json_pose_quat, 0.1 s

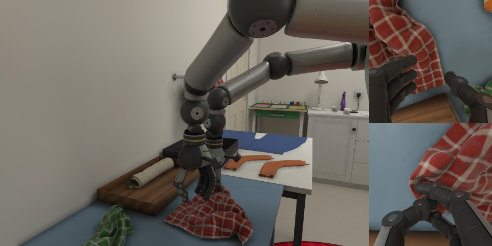R 572 53 54, 0 0 -100, -10 100 0, 0, tips 0 1 140, 23 -12 140, 0 13 150, -23 -12 140. L 556 257 117, 0 0 -100, 49 87 0, 40, tips 0 30 145, 23 -28 147, 0 -28 147, -23 -28 147. Camera 283 869 448, 43 -88 -19, -90 -44 0
{"right": {"position": [0.572, 0.053, 0.054], "rotation": [0.001, -0.048, 0.999, 0.001], "gripper": 0.000, "thumb": [0.000, 0.001, 0.140], "index": [0.023, -0.012, 0.140], "middle": [0.000, 0.013, 0.150], "ring": [-0.023, -0.012, 0.140]}, "left": {"position": [0.556, 0.257, 0.117], "rotation": [0.001, 0.255, 0.967, -0.001], "gripper": 0.040, "thumb": [0.000, 0.030, 0.145], "index": [0.023, -0.028, 0.147], "middle": [0.000, -0.028, 0.147], "ring": [-0.023, -0.028, 0.147]}}

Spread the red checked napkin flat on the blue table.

{"right": {"position": [0.581, 0.040, 0.056], "rotation": [0.000, -0.089, 0.996, 0.000], "thumb": [0.000, 0.018, 0.129], "middle": [0.000, -0.013, 0.139]}, "left": {"position": [0.573, 0.256, 0.113], "rotation": [0.000, 0.322, 0.947, -0.001], "thumb": [0.000, 0.029, 0.145], "index": [0.023, -0.027, 0.147], "ring": [-0.023, -0.027, 0.147]}}
